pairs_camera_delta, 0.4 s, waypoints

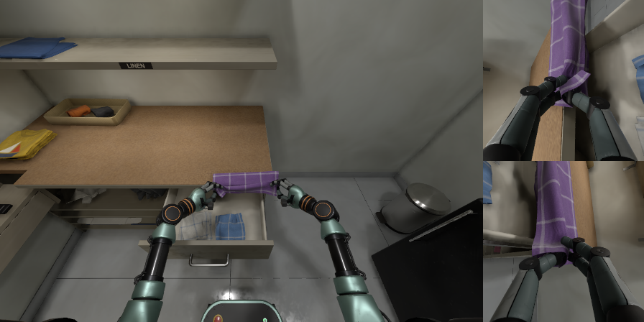R 141 104 773, -57 -29 77, 0 -94 -35, 0, tips 0 1 144, 12 4 146, -12 4 147. L -99 115 770, 57 -29 77, 0 94 35, 0, tips 0 2 145, 12 -2 148, -12 -2 146. Base. Head 0 48. Camera 1465, 0 -67 -74

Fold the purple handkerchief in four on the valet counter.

R: position x=+2 y=-6 z=+4 rotation rx=-1.2 ry=-0.1 rz=+0.1 grip=+1 thumb thumb_x=+0 thumb_y=+23 thumb_z=-15 index index_x=+0 index_y=-20 index_z=-11 middle middle_x=+0 middle_y=-21 middle_z=-12 | L: position x=+0 y=-5 z=+4 rotation rx=-1.4 ry=-0.2 rz=+0.1 thumb thumb_x=+0 thumb_y=-24 thumb_z=-16 index index_x=+0 index_y=+22 index_z=-14 middle middle_x=+0 middle_y=+18 middle_z=-10
